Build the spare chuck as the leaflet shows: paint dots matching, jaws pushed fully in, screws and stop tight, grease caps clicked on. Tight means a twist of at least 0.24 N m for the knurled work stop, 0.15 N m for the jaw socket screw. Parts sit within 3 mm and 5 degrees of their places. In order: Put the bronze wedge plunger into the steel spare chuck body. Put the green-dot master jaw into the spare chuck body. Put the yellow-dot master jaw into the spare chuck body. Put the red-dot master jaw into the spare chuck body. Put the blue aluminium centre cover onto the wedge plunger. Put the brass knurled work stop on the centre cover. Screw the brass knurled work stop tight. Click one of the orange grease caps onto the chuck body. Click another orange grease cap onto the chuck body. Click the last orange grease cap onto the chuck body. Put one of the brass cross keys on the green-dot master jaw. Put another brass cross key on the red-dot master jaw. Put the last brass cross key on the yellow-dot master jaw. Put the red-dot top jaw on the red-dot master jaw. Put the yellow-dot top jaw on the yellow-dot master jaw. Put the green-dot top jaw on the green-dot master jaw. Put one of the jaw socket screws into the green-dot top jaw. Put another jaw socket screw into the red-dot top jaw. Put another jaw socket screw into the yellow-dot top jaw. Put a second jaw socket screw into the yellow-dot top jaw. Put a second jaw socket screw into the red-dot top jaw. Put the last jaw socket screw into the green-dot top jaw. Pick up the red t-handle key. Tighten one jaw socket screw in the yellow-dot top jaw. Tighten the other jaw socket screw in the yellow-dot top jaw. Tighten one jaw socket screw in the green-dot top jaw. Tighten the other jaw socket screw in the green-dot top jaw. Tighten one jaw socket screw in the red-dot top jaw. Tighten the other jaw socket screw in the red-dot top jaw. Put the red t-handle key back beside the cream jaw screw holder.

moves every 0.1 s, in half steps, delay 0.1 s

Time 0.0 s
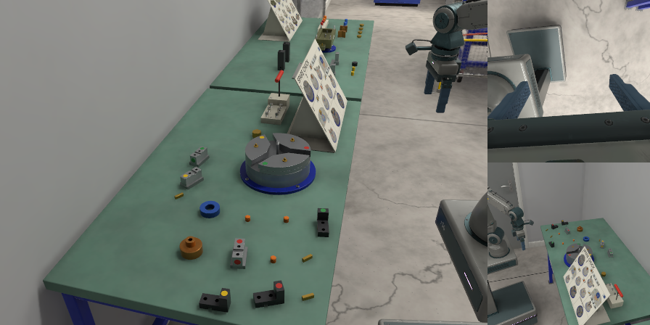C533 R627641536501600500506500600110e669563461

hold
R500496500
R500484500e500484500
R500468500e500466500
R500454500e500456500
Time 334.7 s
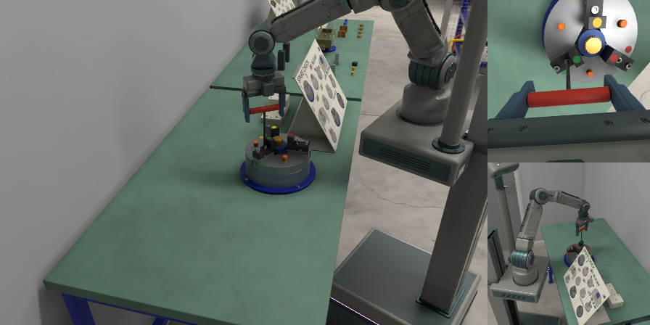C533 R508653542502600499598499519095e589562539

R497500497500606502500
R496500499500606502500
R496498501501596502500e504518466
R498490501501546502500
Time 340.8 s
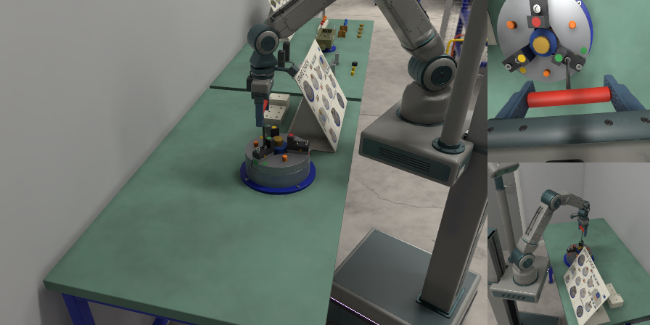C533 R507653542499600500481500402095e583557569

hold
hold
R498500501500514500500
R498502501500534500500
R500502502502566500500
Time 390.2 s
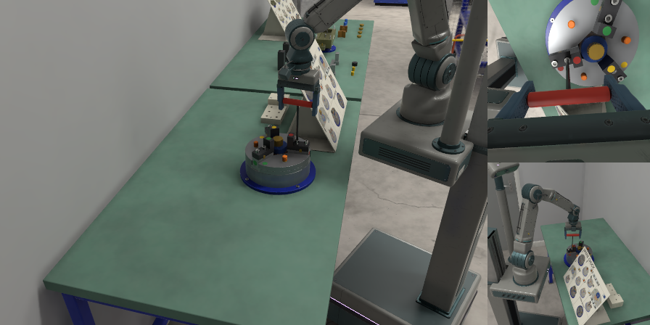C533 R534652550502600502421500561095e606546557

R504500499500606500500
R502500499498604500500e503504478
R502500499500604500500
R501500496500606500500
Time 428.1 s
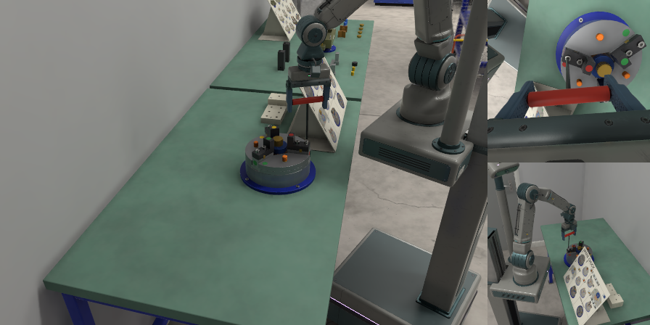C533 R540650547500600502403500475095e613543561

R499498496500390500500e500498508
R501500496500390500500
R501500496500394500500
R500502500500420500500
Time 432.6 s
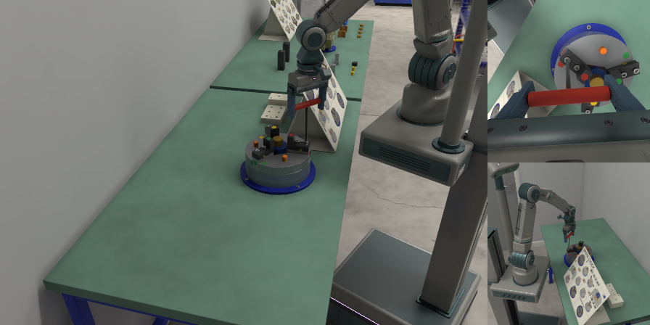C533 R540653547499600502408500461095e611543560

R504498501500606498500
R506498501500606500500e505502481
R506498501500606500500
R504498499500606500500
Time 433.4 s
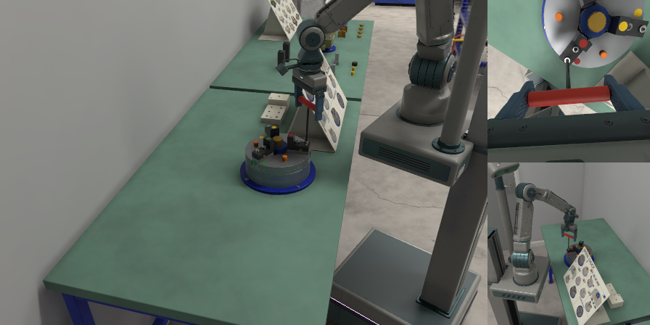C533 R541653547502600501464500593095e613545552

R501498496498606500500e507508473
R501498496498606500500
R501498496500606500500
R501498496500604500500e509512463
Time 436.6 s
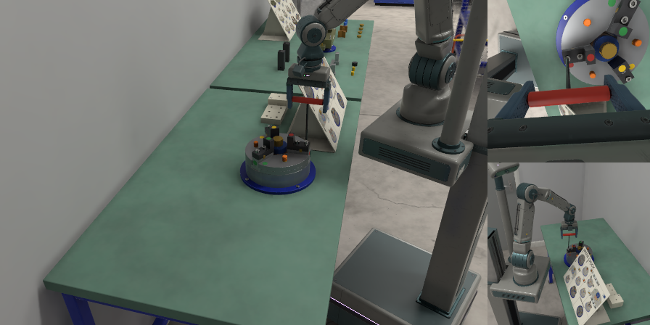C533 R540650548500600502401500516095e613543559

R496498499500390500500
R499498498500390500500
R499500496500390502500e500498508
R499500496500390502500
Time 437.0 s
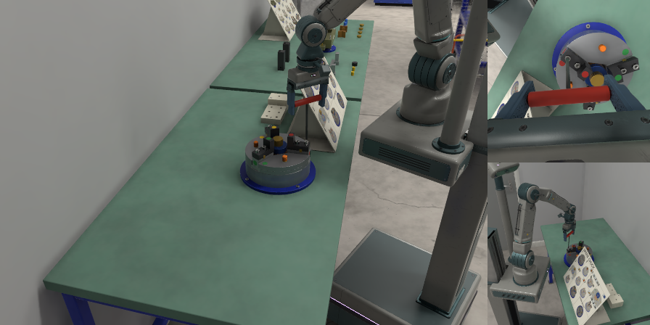C533 R540650547499600501422500438095e612543562

R501500496500394500500
R500502500500420500500
R500504500500450500500
R500510498500476500500
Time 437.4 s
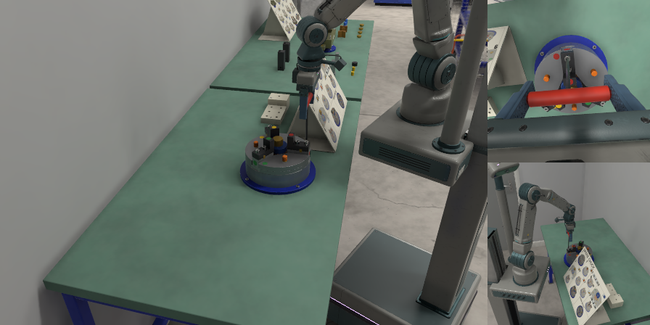C533 R539650546498600500474500403095e612543564

R502514500
R502510500
R502504500500500500500
hold
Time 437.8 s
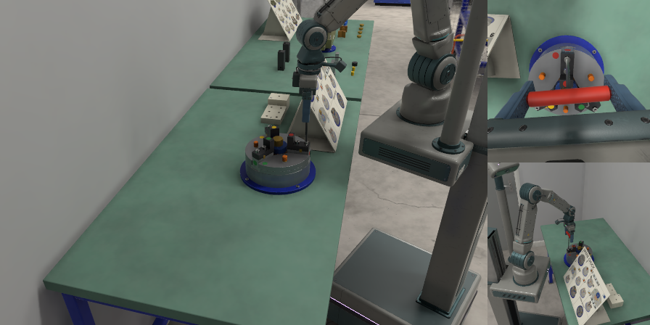C533 R540652546498600500485500401095e611543564

hold
R500500500500516498500
R500500502500536498500
R501500502500564500500
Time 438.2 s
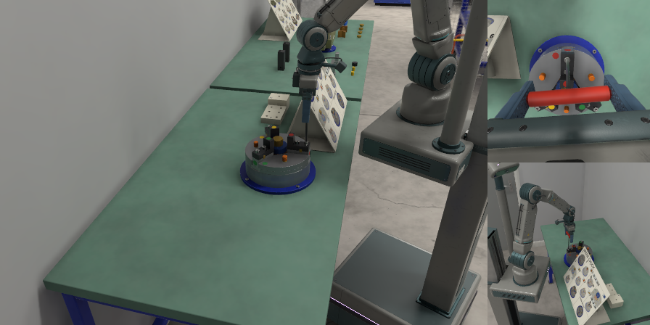C533 R539653546498600501477500403095e610543563

R501500504500590500500e504502484
R501500504500602500500
R501500502500606498500
R503500503500606498500
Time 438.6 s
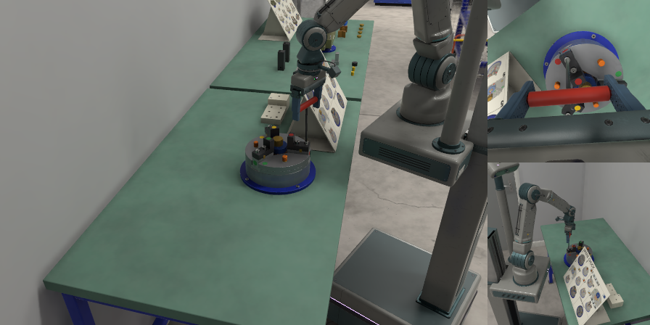C533 R540653547498600501428500431095e611543561

R503500503500604500500e504502483
R504500501500604500500
R504500501500604498500
R504500501498604500500e504504483
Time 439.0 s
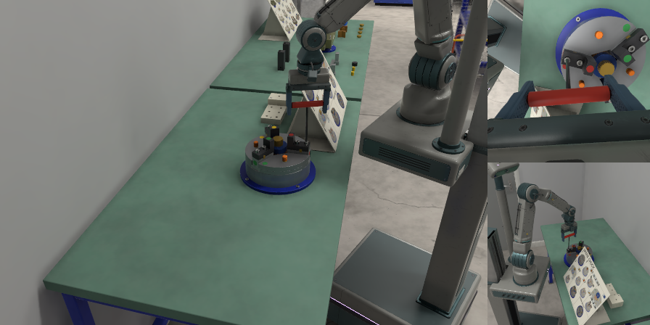C533 R540653547500600502400500504095e612544558

R506500501498606500500
R504500499500606500500
R504500499500604498500
R505500497500604498500e504504474
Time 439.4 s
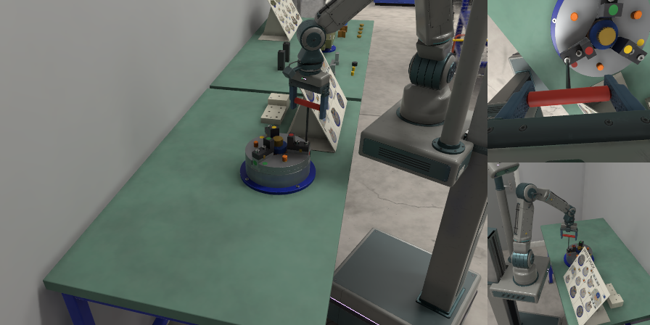C533 R541653548501600502440499580095e613545554

R505500497500604500500
R503500497500604500500
R503500497498606500500e507510471
R501500496498606500500
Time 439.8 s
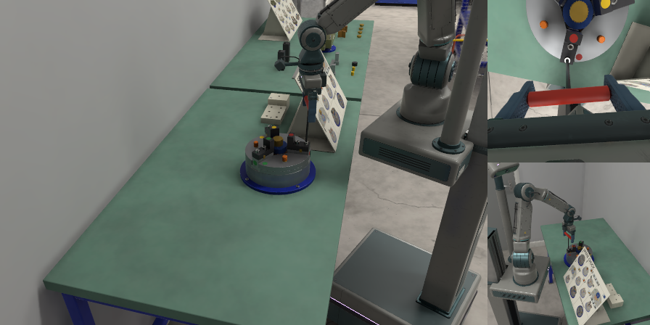C533 R541653547501600501505499600095e614546550

R501500496500604500500
R499500496500604500500e505512462
R499500498500604500500
R499500498500604500500e507518454
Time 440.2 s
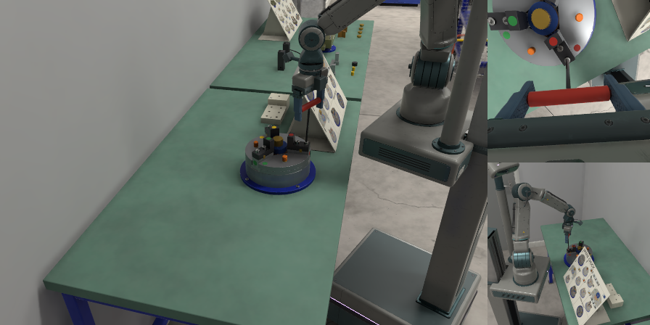C533 R542653546502600499575499566095e616548542

R499500498500604500500
R499498498500604500500
R498498500502606500500e506532444
R498498500502606500500
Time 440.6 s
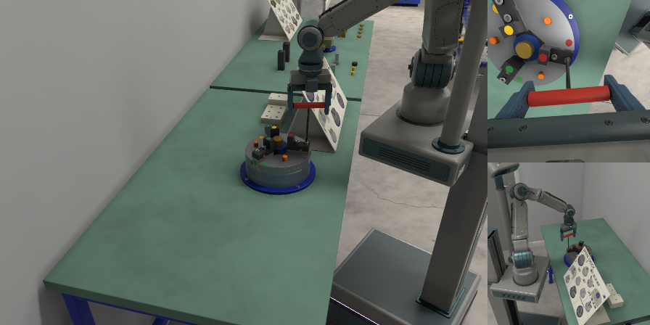C533 R541653546500600498600499493095e617553532

R498498500502594500500e503520470
R500490502500544500500
R501482502498486500500
R502484500500436500500
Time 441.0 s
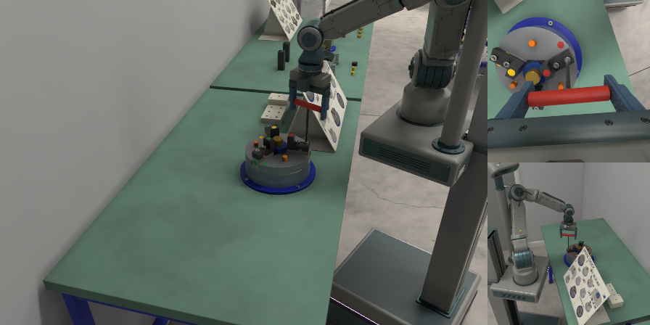C533 R541652546499600499579500439095e619555527

R504494501500404500500
R503498503500392500500
R503500503500392500500
R504500501500392500500e493480546
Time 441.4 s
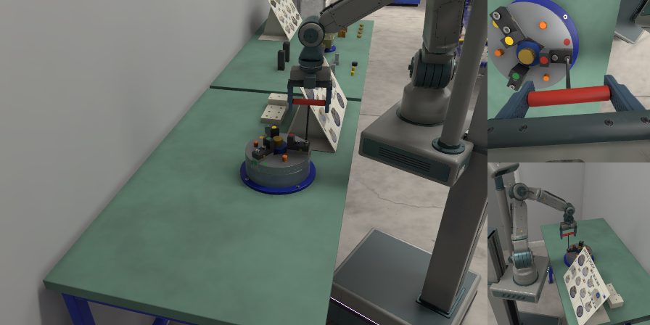C533 R541650546500600499600500495095e618550537

R503500503500390500500
R501498504500390500500
R501498504500390500500e494490533
R501498504500390500500
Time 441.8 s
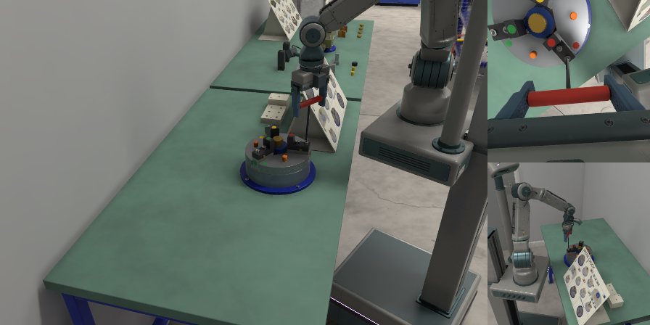C533 R542650546501600499571500570095e616546547

R500500502500390500500
R499500504500390500500
R497500503500390500500e493496519
R497498503500390500500
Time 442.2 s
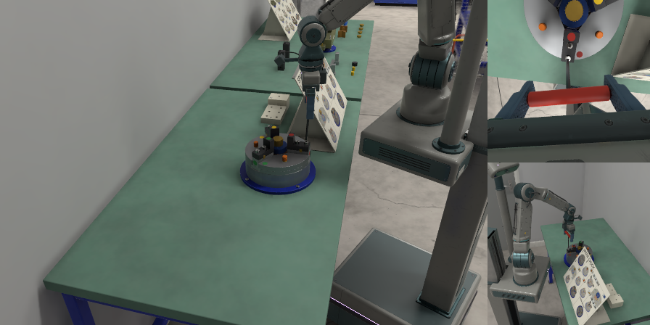C533 R541650547502600500485500599095e614544554

R498498501500390500500
R498500501500390500500
R498500501500390500500e497498512
R496498501500388500500
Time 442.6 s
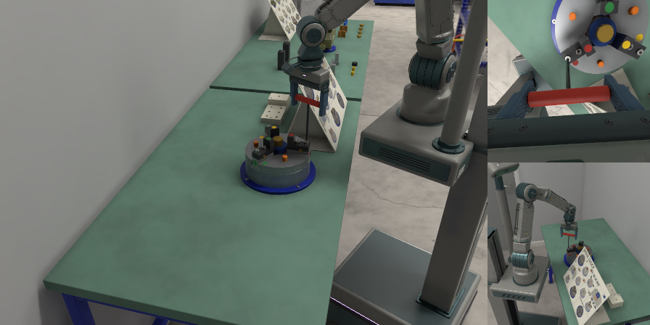C533 R541650548501600501417500555095e613543558

R496498499500388500500
R496500499500390502500
R497500497500390502500
R499500498500390500500e500500508
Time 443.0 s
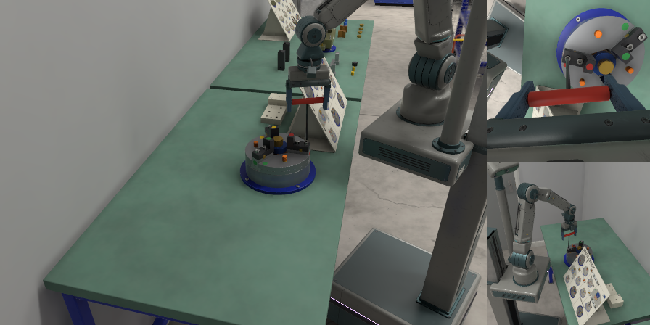C533 R540650547500600501403500475095e612543562

R499498498500390500500
R499498496500390500500
R500500498500394500500
R500502498500420500500
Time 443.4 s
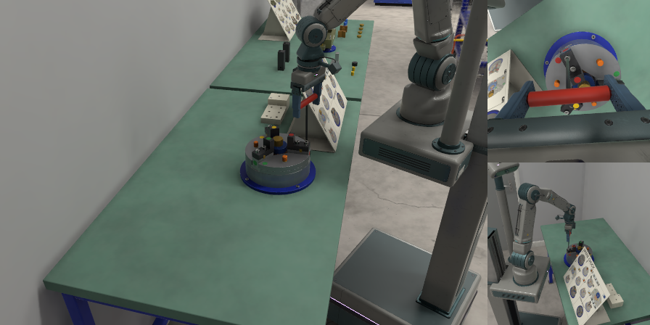C533 R539650547499600501454500411095e612543564

R500506498500450502500
R500510498500476500500
R500514500
R500510500500500500500
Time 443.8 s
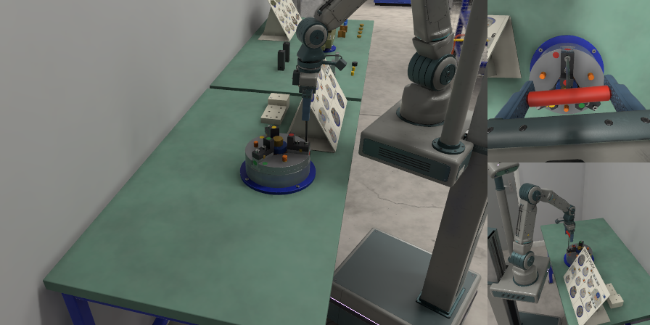C533 R540651546498600500485500401095e611543564

hold
hold
hold
R500496500
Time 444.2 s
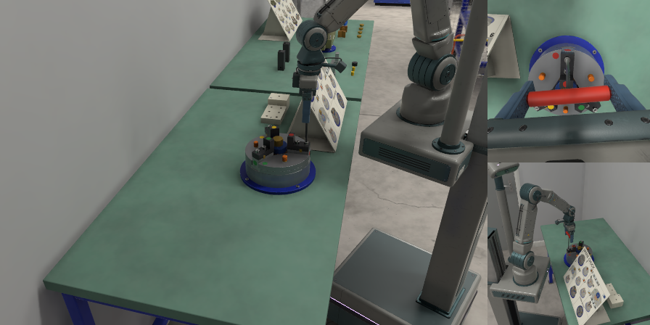C533 R540653546498600500485500401095e610543564

R500492502500504500500
R501494502500522500500
R501498502500540500500e502500490
R500504500500530500500
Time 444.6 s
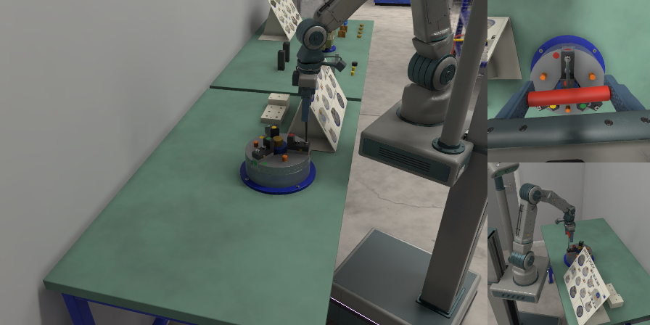C533 R540652546498600501474500404095e611543564

R500506500
R500504502500502500500
hold
hold
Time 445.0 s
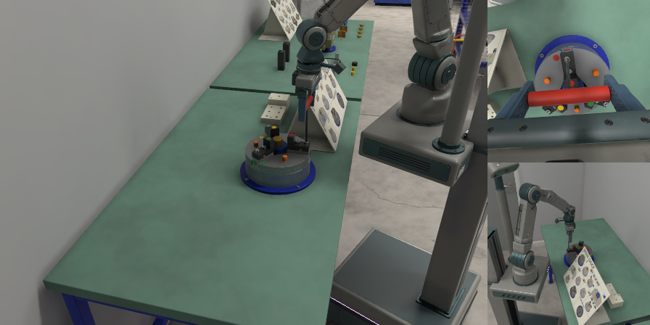C533 R539652546498600501465500406095e611543563

R502492500
R502482500
R500484500
hold
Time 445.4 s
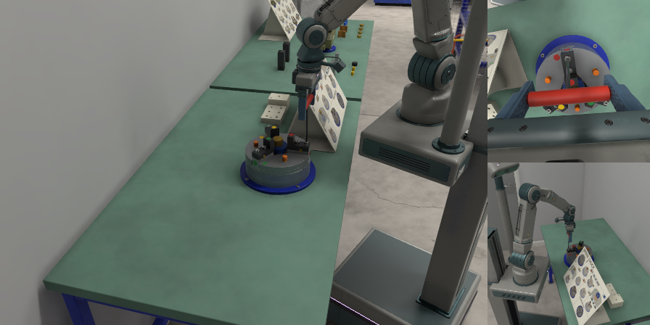C533 R540650546498600501465500406095e612543564

hold
hold
R502502500500488500500
R500504500500478500500
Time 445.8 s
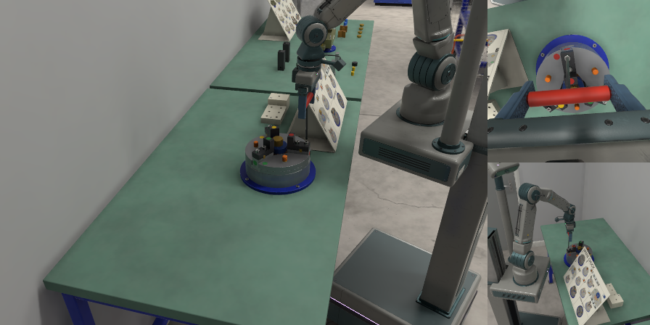C533 R540650546498600501466500406095e612543564

R500508500500474500500
R500510500500474500500
R500510500500482500500
R500510500
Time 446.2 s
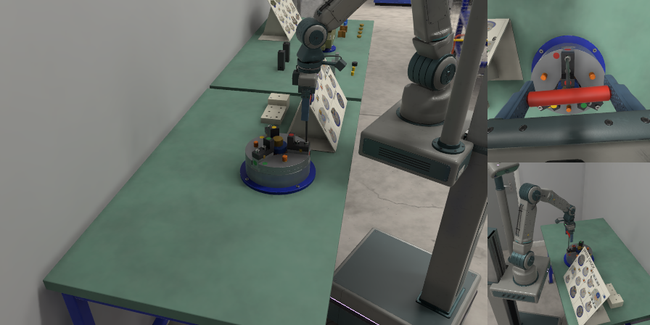C533 R540651546498600501482500402095e611543564

hold
hold
R502500500
hold
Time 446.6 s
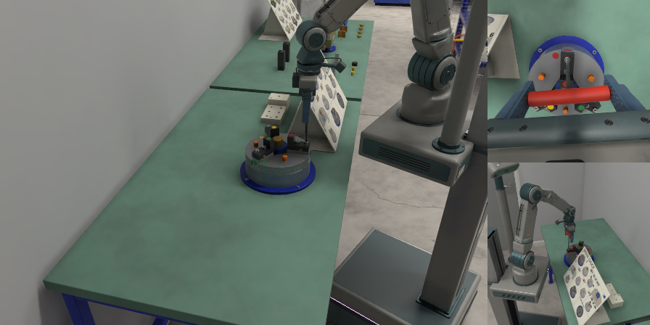C533 R539653546498600500485500401095e610543564

R501500502500502500500
R500500502500516500500
R500500500500534500500
R500500502500564498500
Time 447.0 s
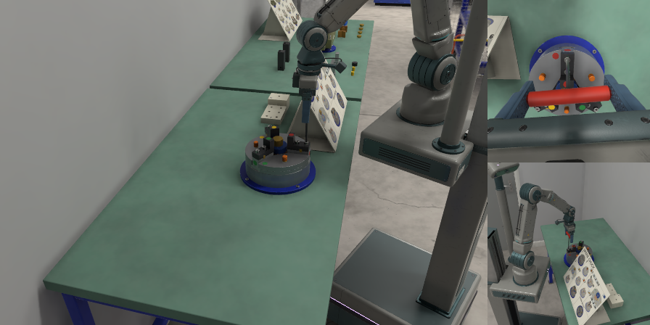C533 R540653546498600500480500402095e611543564

R501500502500592498500e502502482
R501500502500602500500
R503500503500604500500
R503500503500606500500
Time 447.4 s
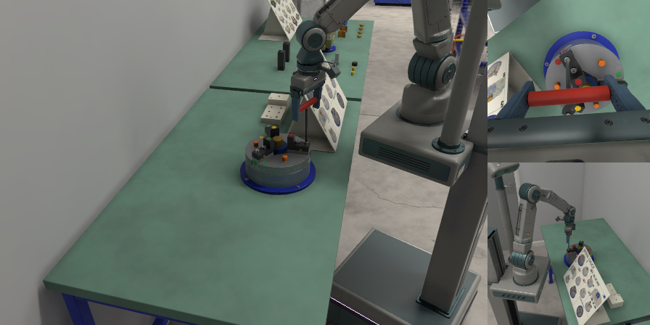C533 R540653547499600502421500439095e611544560

R503500503500606498500
R504500501500604498500e503504480
R504500501500604500500
R504500501500604500500
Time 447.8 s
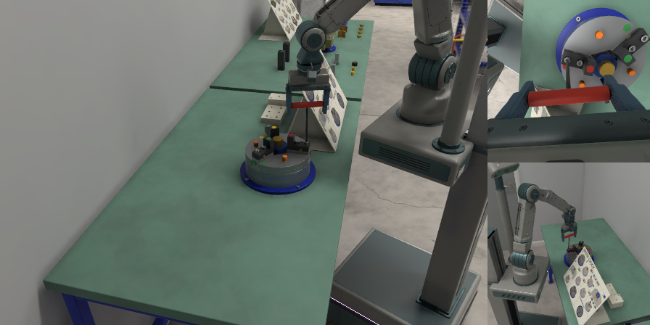C533 R540653547500600502401500514095e612544557

R504500501498604500500e503502480
R504500499498604500500
R505500497500606500500
R505500497500606500500e505506479
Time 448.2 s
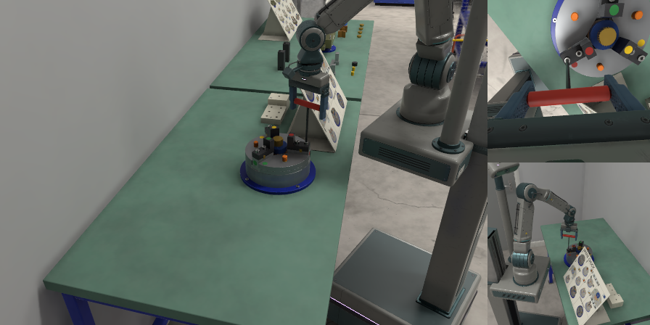C533 R541653548501600502432500574095e613545554

R502500499498604500500
R503500497498604500500
R503500497498604500500e507508471
R501500496500604500500
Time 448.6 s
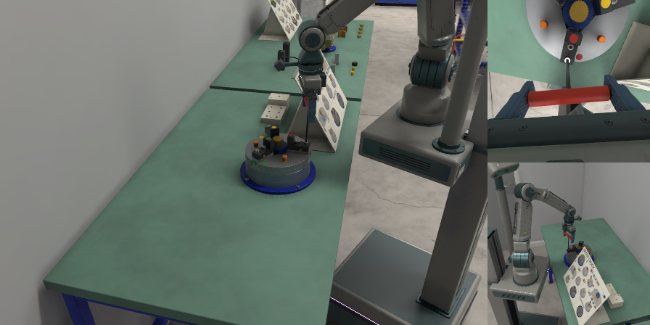C533 R541653547502600500515500599095e614546548

R501498496500606500500
R499498496500606500500e507512463
R499498498498604500500
R499500498500604500500e507520454
